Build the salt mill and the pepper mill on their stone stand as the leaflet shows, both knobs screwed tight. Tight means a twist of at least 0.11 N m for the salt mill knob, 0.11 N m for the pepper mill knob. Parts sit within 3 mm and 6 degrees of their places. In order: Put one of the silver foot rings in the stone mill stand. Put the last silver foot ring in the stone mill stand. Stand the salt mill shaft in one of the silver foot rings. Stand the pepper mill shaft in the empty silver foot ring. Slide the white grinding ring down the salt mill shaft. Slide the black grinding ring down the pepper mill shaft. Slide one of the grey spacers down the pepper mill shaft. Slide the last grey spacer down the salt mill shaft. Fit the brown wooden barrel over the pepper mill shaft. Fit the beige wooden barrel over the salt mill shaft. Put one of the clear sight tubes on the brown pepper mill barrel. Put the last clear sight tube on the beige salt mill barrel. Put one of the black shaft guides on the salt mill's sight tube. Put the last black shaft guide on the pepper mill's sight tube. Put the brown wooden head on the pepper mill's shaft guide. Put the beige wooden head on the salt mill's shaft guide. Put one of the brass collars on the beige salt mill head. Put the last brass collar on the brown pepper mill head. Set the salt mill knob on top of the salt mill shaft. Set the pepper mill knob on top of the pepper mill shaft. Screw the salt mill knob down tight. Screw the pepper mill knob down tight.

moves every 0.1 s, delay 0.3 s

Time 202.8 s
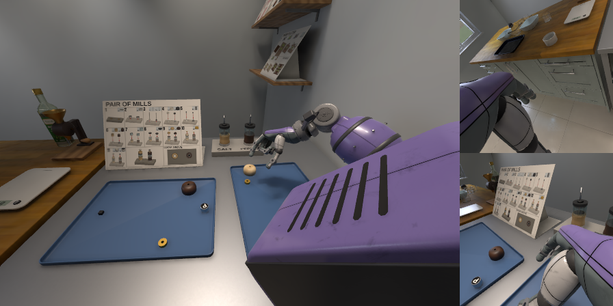C531 R527574363447577464444500583044t516506624i515587625m506543574r490540566e601560298 L378552166500600500578500438096t515512623i521394624m504394625r487393622e433561125 E448531

hold
hold
B500500504
B500500517
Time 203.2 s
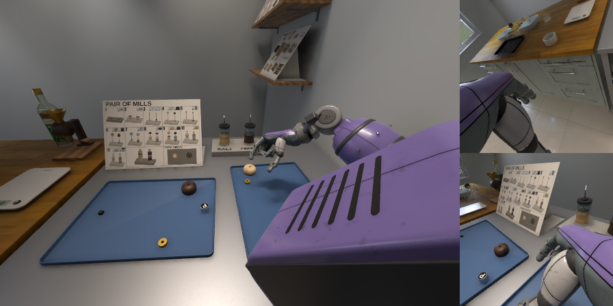C531 R527575360448577463443500582044t516506624i515587625m506543574r490540566e602559296 L378551166500600500578500438096t515512623i521394624m504394625r487393622e433561125 E448531

B500499535
B499499551
R500500500 B499499560
B499499565
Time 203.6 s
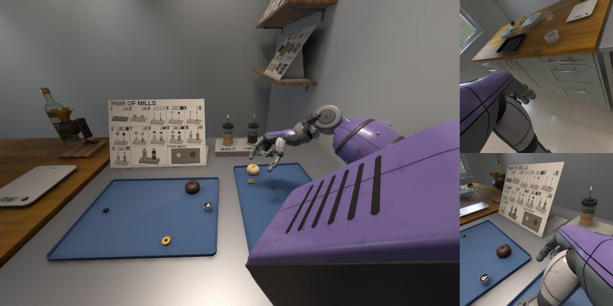C531 R527575360448577463443500582044t516506624i515587625m506543574r490540566e602559297 L378551166500600500578500438096t515512623i521394624m504394625r487393622e433561125 E448531

B499499561
B500499551
B500499537
B500500520
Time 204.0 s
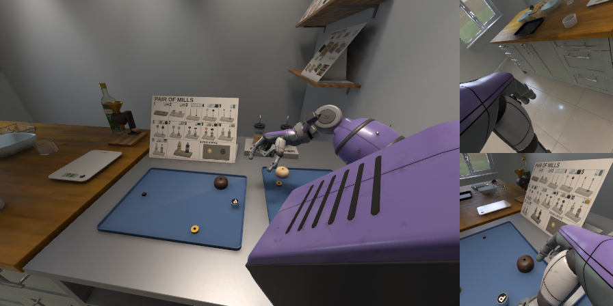C531 R527575360448577463442500582044t516506624i515587625m506543574r490540566e604559295 L378551166500600500578500438096t515512623i521394624m504394625r487393622e431561127 E448531

hold
hold
hold
hold
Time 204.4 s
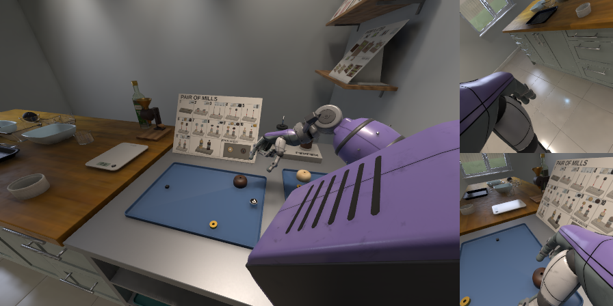C531 R527575360448577463442500582044t516506624i515587625m506543574r490540566e602559297 L378551166500600500578500438096t515512623i521394624m504394625r487393622e433561125 E448531

hold
hold
E497499
E479493
E451483
